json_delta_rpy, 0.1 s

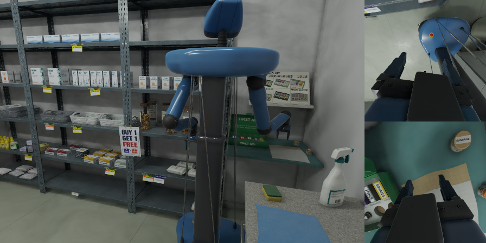R 583 -439 82, 36 -2 -93, -6 -100 0, 68. L 130 210 17, 0 0 -100, -17 -98 0, 94. Base. Camera -1279 -303 594, 90 38 -23, 40 -92 2

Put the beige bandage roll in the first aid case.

{"right": {"position": {"x": 7.7, "y": -15.8, "z": -1.8}, "rotation": {"roll": 0.1, "pitch": -0.2, "yaw": -0.4}}}
